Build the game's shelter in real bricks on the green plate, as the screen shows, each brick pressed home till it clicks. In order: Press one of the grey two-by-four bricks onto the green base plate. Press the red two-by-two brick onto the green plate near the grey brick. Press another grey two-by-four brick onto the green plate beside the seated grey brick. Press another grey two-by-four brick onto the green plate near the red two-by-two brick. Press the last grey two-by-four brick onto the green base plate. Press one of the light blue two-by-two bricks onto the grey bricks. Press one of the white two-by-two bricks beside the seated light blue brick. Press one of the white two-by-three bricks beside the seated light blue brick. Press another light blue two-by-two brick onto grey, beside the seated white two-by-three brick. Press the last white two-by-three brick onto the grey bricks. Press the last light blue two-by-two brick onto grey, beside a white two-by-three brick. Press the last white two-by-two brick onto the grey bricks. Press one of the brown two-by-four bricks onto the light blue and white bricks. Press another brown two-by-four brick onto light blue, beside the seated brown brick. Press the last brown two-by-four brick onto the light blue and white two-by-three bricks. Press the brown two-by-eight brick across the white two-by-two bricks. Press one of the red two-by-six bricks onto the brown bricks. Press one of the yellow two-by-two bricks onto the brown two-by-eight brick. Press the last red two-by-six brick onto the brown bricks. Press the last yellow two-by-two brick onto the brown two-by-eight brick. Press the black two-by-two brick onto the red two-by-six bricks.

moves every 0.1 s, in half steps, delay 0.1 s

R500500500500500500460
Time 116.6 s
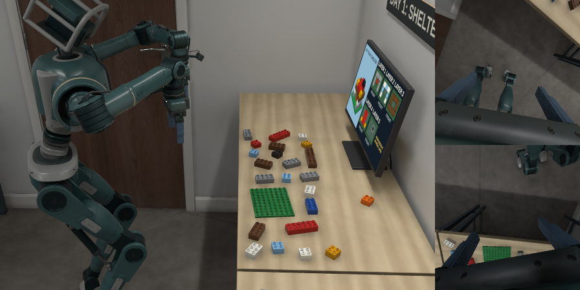C528 R465675591499600500470500595110e419629533 L465675671499600500531500405110e427631734

R500510496500510500460 L493502513
R499526490500528500460 L483504530
R500544484500546500460 L472506553
R500558478500560500460 L462508575
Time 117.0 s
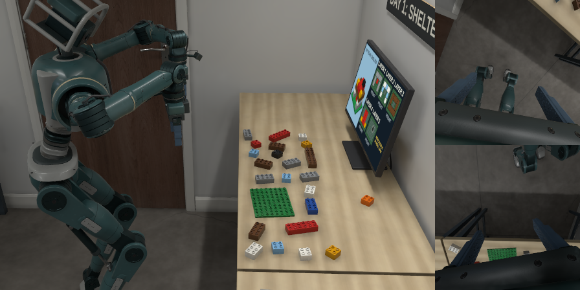C528 R465679590499600500483500599087e419632532 L462675675500600500531500405110e426631737

R499570474500566500461 L455510587
R497578472500568500500e503662492 L454512591e447510588
R499584472500568500500e490654501 L452512594e439510585
R496588466500570500500e468616505 L450512596e431514584
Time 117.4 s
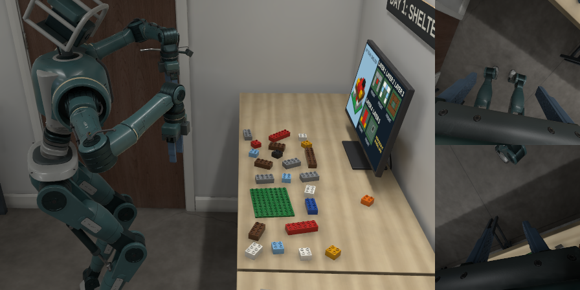C528 R465694584499600501532499595051e419656529 L452678694500600500531500405110e417634755

R495582472498562500500 L448512598
R494574485498548500500 L448510598
R495560511500532498500 L450512598
R491540545500522498500 L450512600
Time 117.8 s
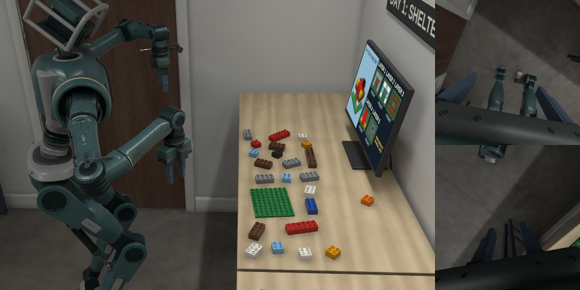C528 R464713581500600501569499572043e412677530 L440680717500600500531500405110e396639776

R487522568500514500500e538460500 L454510591
R485512568500512500500e545484511 L462508577
R485508564500510500500e545532527 L469508564502500500500
R486508572500510500500e551562543 L467508566
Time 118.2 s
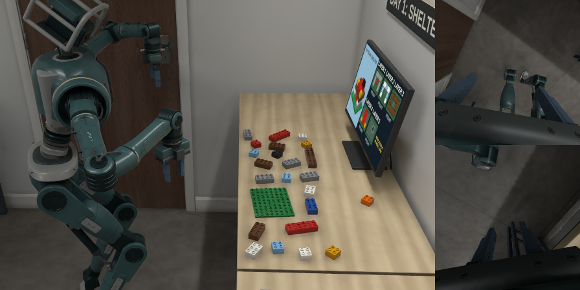C528 R461716593500600501575500566043e418673531 L432682733500600500531500405110e381643783

R483508588500510500500e561578566 L458510581
R481510603500512500500 L452512594
R479510607500514500500 L450512598
R479510607500514500500e570542589 L450510596
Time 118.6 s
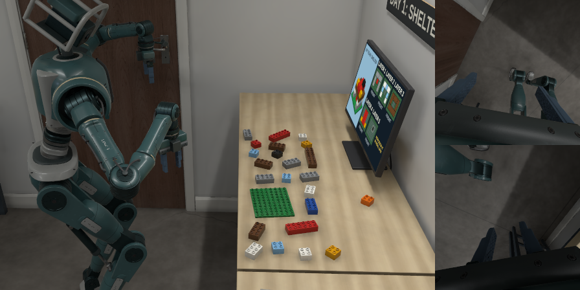C528 R456718616500600500581500558043e434693550 L421685753500600500531500405110e357648788

R481510607502514500500e569514583 L454510591
R481510605502514500500e564506586 L460510579
R479512605500514500500e554508593 L470508560
R479512605500514500500e547506598 L480504538
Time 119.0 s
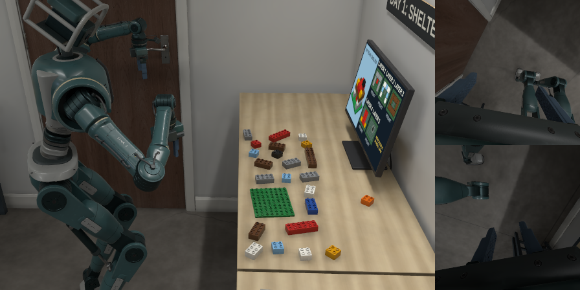C528 R452721639500600500587500550043e448696570 L412687770500600499531499405110e342651787

R479510607502514502500e545494596 L490502517
R479510607502514502500e546478592
R479510605502514500500e544464592
R479510605502514500500e538456592
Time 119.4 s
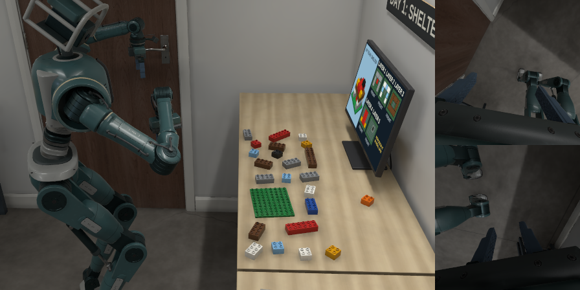C528 R447723662500600500592500540043e458692591 L411687772500600500531500405110e340652786

R479508605502514500500e530450595
R481508603502514502500e522446594
R482508596502514502500e512452589
R485508584502512500500e498474579
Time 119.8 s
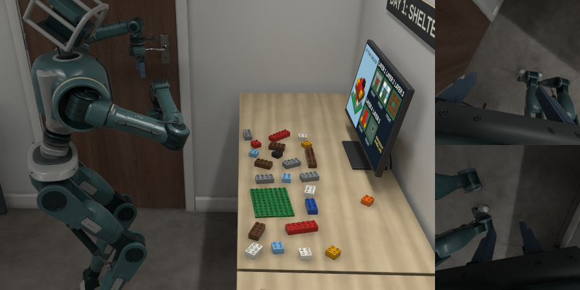C528 R443725683500600499595500530043e463681612 L411687772500600500531500405110e340651786

R487506564502510500500
R492504541502508502500
R496502519
hold
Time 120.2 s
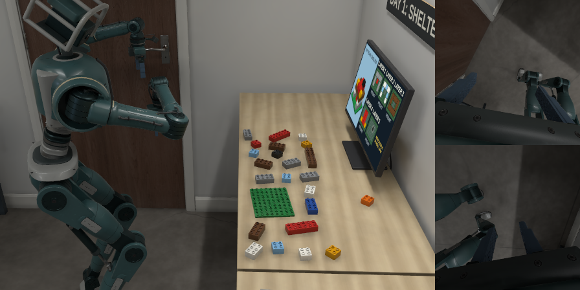C528 R441726693500600500597500525043e461680621 L411687772500600500531500405110e340651786

hold
R500500500500500500500
B502500500
B508501498
R502500500 B518501494
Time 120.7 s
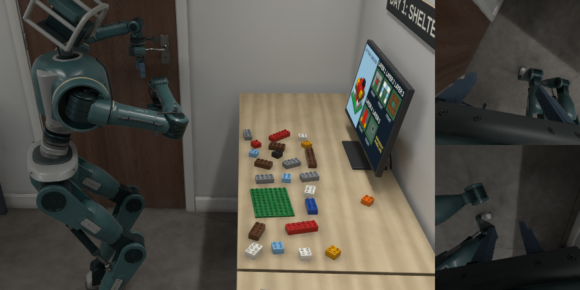C528 R441726693500600500597500525043e461680621 L411687772500600500531500405110e340651786

B530502491
B540503488
R502500500 B549503486
B555503484
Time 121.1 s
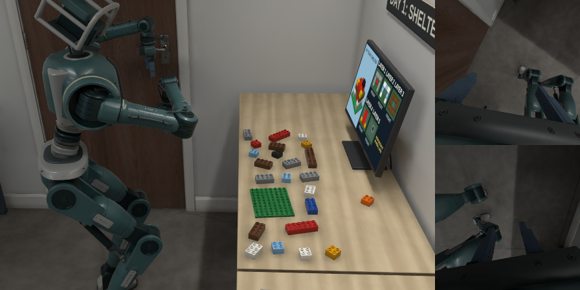C528 R453726696500600500597500522043e471680623 L425687775500600500528500404110e354651791

B561503482
B565504480
B567504480
B567504480
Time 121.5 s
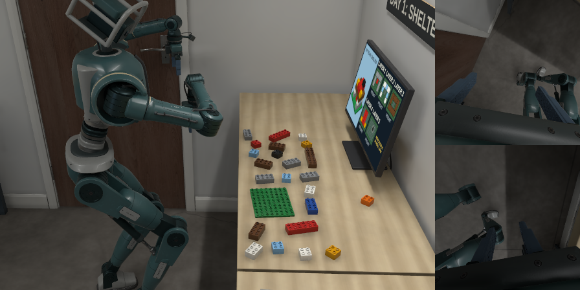C528 R483726700500600500599500516043e501680627 L460687781500600500522500403110e395651803

B565504481
B561504482
B555503483
B548502485
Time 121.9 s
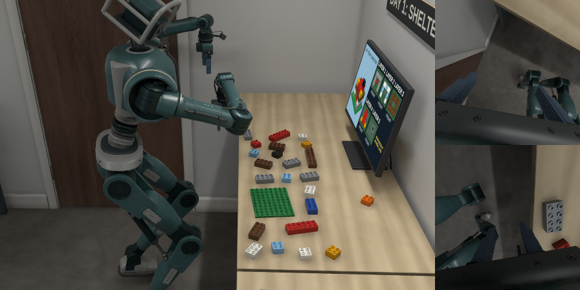C528 R509726702500600500599500511043e519680628 L490687785500600500517500402110e421651808

B540502488
B531502491
B520502494
B509501497
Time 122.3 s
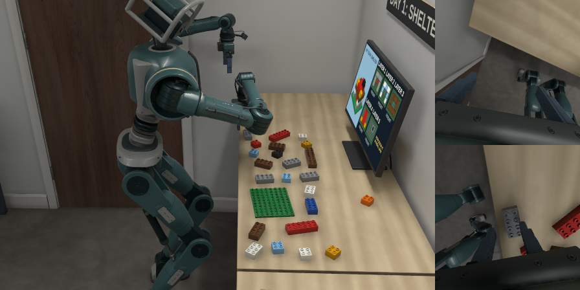C528 R528726703500600500600500508043e535680629 L512687786500600500514500401110e444651812

hold
hold
hold
hold
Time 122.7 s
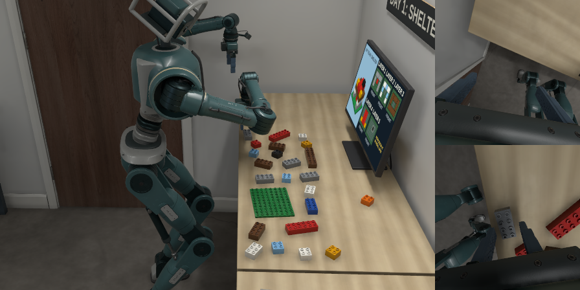C528 R530726703500600500600500507043e537680629 L514687786500600500513500401110e447651813

R498510500
R494522499500498500500
R496532498
R500532500
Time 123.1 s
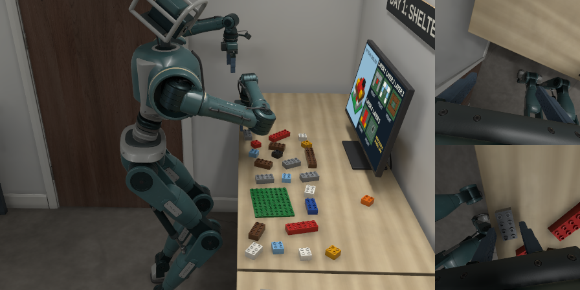C528 R529729703500600500600500508043e536682628 L514687786500600500513500401110e447651813

R500522500
R500512500
hold
hold
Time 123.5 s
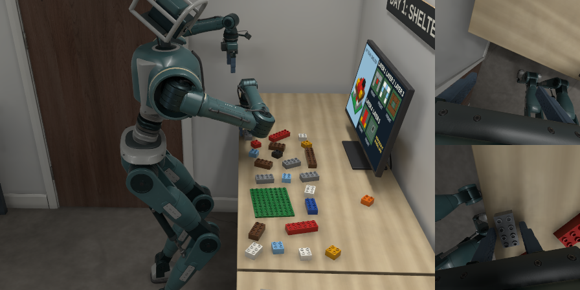C528 R529733703500600500600500508043e536683628 L514687786500600500513500401110e447651813

R500500500500500500460
R500500500500500500460
R500500500500500500460
R500500500500500500466
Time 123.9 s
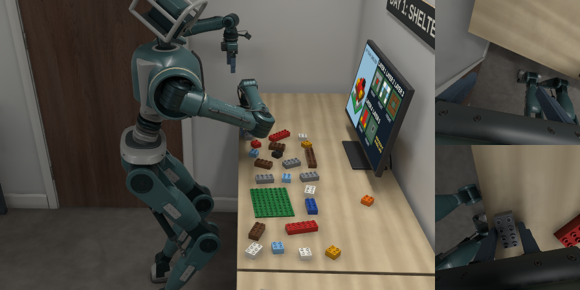C528 R529733703500600500600500508031e536683628 L514687786500600500513500401110e447651813

hold
hold
R500496500
R502472496
R502450486
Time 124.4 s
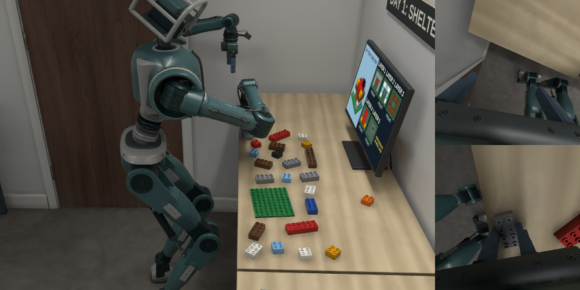C528 R529732703500600500600500508030e536682628 L514687786500600500513500401110e447651813

R507454455
R514472422
R518488402
R519496397
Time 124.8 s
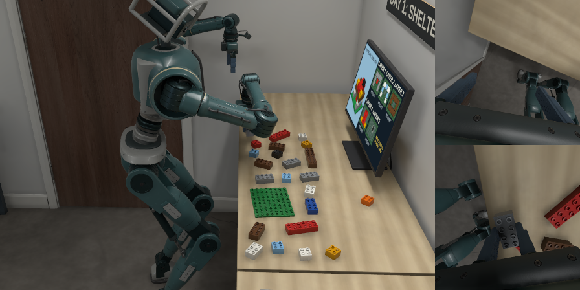C528 R531724694500600500600500508030e538679619 L514687786500600500513500401110e447651813

R517500396
R519498395
R519498397498502500500
R517500398
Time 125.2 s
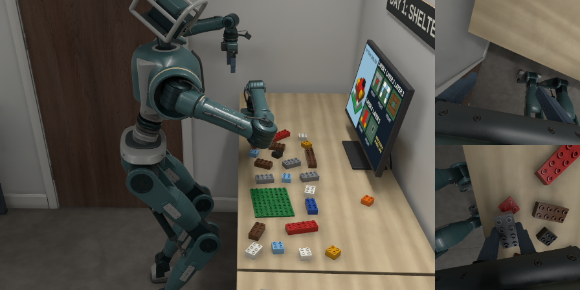C528 R536724668500600500600500508030e532676591 L514687786500600500513500401110e447651813

R517500398
R519498395
R519498395
R517500398500502500500
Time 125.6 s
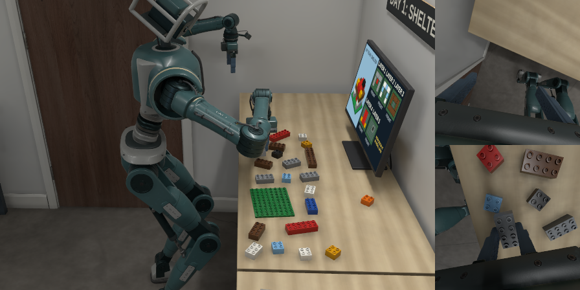C528 R539723649500600500600500507030e524673575 L514687786500600500513500401110e447651813

R519500397
R519498395
R517498398
R517498398
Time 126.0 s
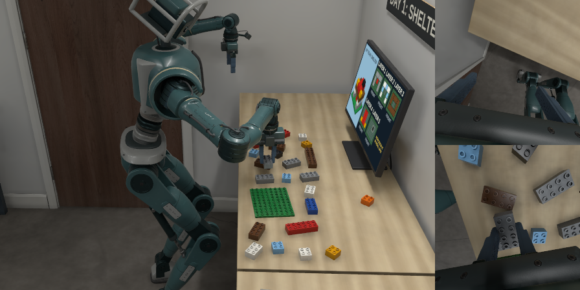C528 R544723624500600500600500506030e505666557 L514687786500600500513500401110e447651813

R519500395
R519500397
R516506406498502500500
R513512416
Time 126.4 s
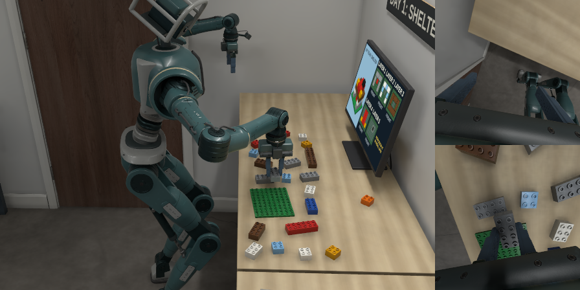C528 R547723604500600500600500506030e495662551 L514687786500600500513500401110e447651813

R510518441
R506520465
R504514485
R501506494
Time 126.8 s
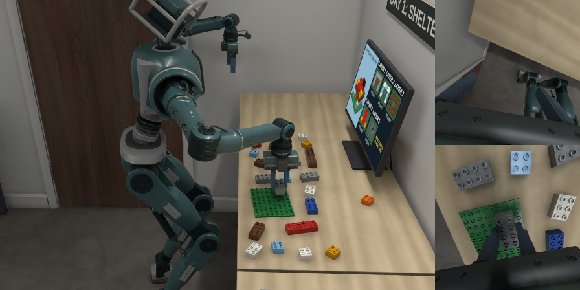C528 R550727590500600500600500505030e489660548 L514687786500600500513500401110e447651813

hold
hold
R500508504
R501518506
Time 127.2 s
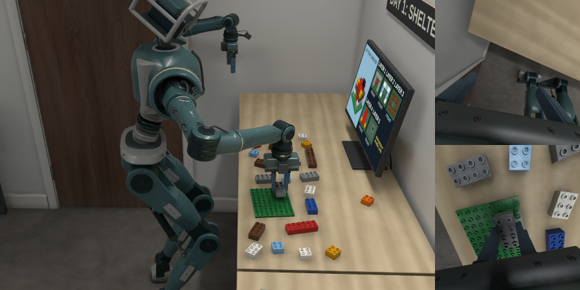C528 R550727590500600500600500505030e489660548 L514687786500600500513500401110e447651813

R500520504
R500516502
R500514500
R500514500
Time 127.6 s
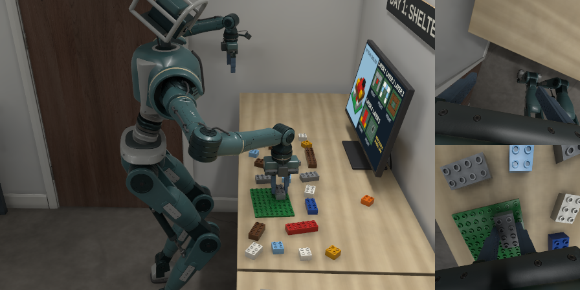C528 R550731591500600499600500505030e490661549 L514687786500600500513500401110e447651813

R500518500
R500522500
R500522500
R500520500
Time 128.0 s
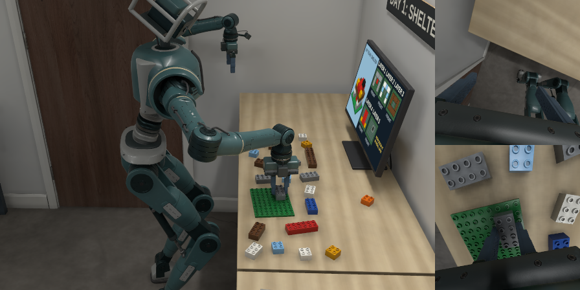C528 R550732591500600499600500505030e490661549 L514687786500600500513500401110e447651813

hold
hold
R500522500
R500524500
R500526500
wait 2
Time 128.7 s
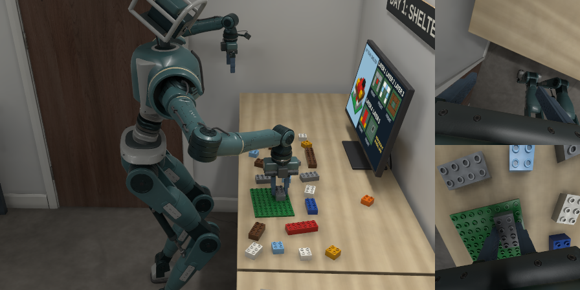C528 R550732591500600500600500505030e490661549 L514687786500600500513500401110e447651813

R500516500
R500508500
R500504500
R500502500500500500510
R500500500500500500508
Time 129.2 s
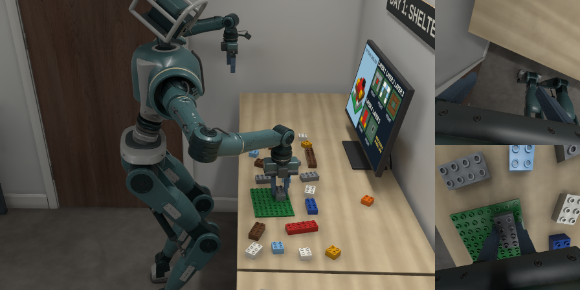C528 R550732591500600500600500505030e490661549 L514687786500600500513500401110e447652813

hold
hold
R500496500
R498474502
R497450512
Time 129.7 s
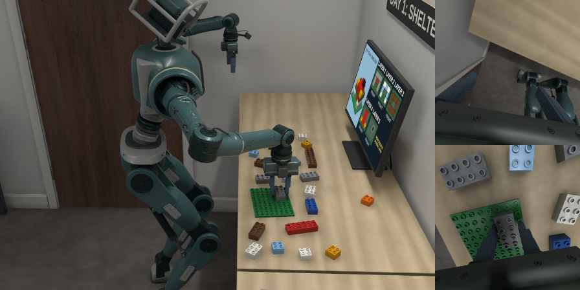C528 R550732591500600500600500505038e490661549 L514687786500600500513500401110e447651813

R495452545502508500500
R490468577502518500505
R488486596500528500500
R487494604500534500500e564522533
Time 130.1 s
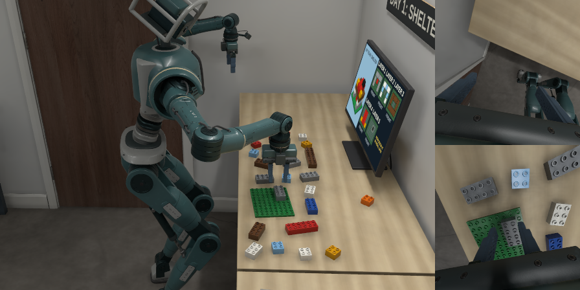C528 R549723600500600500600500499042e492661550 L514687786500600500513500401110e447651813

R485498606500536500500e569522539
R485498604500536500500
R485498604502536502500
R487498606502536500500
